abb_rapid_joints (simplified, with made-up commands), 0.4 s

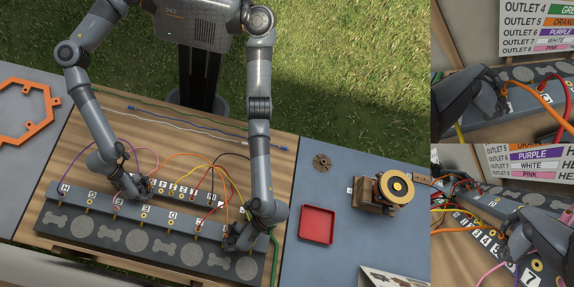R joints 56 42 -69 75 109 -36 17, 620 -21 45, -38 60 -70, 91 39 -16, 1, tips 15 34 107, 25 57 110, 6 45 64, -14 42 57. L joints 44 19 16 48 45 -66 -1, 730 287 59, -3 -61 -79, -99 -6 8, 2, tips 18 -32 108, 25 -56 109, 6 -45 63, -14 -43 56. Torso joints 722. Base. Camera 877 175 1236, -38 0 -92, -22 97 9
T_ROB_R: MoveAbsJ [56.5,41.7,-68.7,75.3,108.5,-36.0,17.0], v10, fine, tool0;
T_ROB_R: g_MoveTo 0.6;
T_ROB_R: Set_thumb [15.2,33.8,106.6];
T_ROB_R: Set_index [24.8,56.8,109.8];
T_ROB_R: Set_middle [5.6,44.9,63.7];
T_ROB_R: Set_ring [-13.5,42.3,56.6];
T_ROB_L: MoveAbsJ [44.3,18.7,15.9,47.9,44.5,-66.2,-0.9], v10, fine, tool0;
T_ROB_L: g_MoveTo 2.0;
T_ROB_L: Set_thumb [18.1,-32.2,107.5];
T_ROB_L: Set_index [24.8,-56.4,109.0];
T_ROB_L: Set_middle [5.6,-44.9,63.1];
T_ROB_L: Set_ring [-13.6,-43.4,56.4];
Set_torso [721.7];
Set_base [0.0,0.0,0.0];

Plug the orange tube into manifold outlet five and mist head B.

T_ROB_R: MoveAbsJ [56.8,43.0,-68.2,76.9,108.6,-36.8,18.1], v30, fine, tool0;
T_ROB_R: g_MoveTo 13.2;
T_ROB_R: Set_thumb [17.8,25.2,107.6];
T_ROB_R: Set_index [26.0,67.5,108.4];
T_ROB_R: Set_middle [5.6,43.8,73.8];
T_ROB_R: Set_ring [-13.3,40.9,66.9];
T_ROB_L: MoveAbsJ [43.7,18.7,16.2,50.9,44.0,-68.5,0.8], v30, fine, tool0;
T_ROB_L: g_MoveTo 7.0;
T_ROB_L: Set_thumb [17.9,-28.2,107.6];
T_ROB_L: Set_index [24.9,-60.6,109.2];
T_ROB_L: Set_middle [5.6,-45.0,62.9];
T_ROB_L: Set_ring [-13.6,-43.4,56.6];
